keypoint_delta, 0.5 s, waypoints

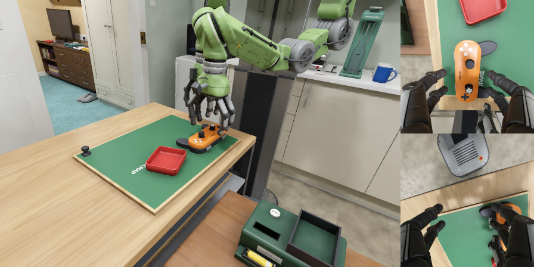R 21 273 708, 0 100 0, 65 0 -76, 90, tips 18 -53 147, 18 53 147, -18 53 147, -18 -53 147. L 44 274 579, 0 100 0, -82 0 57, 75, tips 18 44 147, 18 -47 147, -18 -47 147, -18 47 147. Base. Camera 346, 3 47 88, 100 -6 0

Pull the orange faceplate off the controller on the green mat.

R501534499501500500500499499t500500500i500500500m500500500r500500500 L501534500510499492489499506t500495500i500508500m500508500r500492500 B500500500
